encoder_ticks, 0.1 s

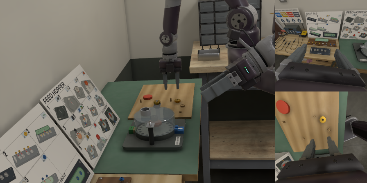R joints 36 24 40 105 2 11 -110, 314 -370 114, 1 0 -100, -96 30 0, 42. L joints 52 -5 39 123 102 52 12, 400 349 339, 85 -15 -50, -29 -93 -23, 94. Torso joints 788. Base. Camera 699 1215 678, -13 -93 -33, -98 18 -10
2454,2321,2500,3239,2066,2177,795,42,2645,1987,2486,3445,3212,2636,2185,94,788,0,0,2048

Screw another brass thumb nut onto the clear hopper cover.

2515,2357,2506,3218,2033,2154,652,42,2644,1986,2487,3446,3213,2635,2185,94,788,0,0,2048
